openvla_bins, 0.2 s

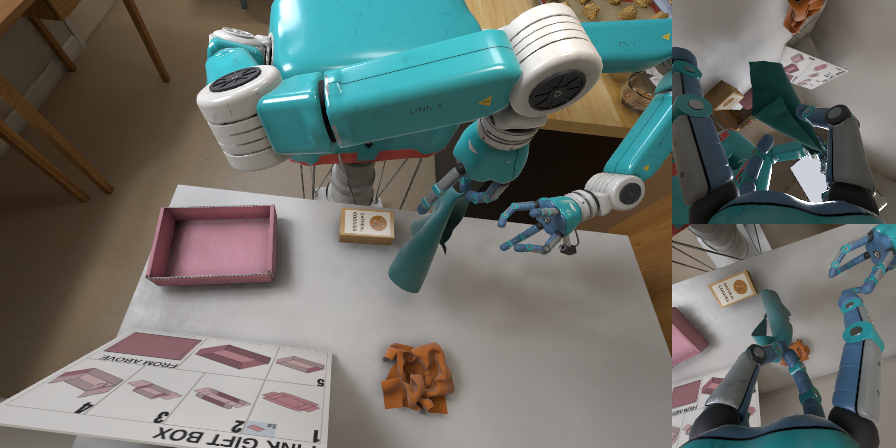R 196 -51 478, 6 43 90, 39 82 -42, 0, tips 0 -5 124, 76 0 121, 0 7 124, -75 0 122. L 348 22 638, -91 40 3, 36 84 -42, 40, tips 0 27 123, 96 0 108, 0 -26 123, -96 0 109. Base. Camera 1488, 5 -46 -88

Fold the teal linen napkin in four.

126 131 126 124 129 153 0 128 128 128 128 128 128 128 128 128 128 128 128 126 130 129 129 124 121 80 128 128 128 128 128 128 128 128 128 128 128 128 128 128 128
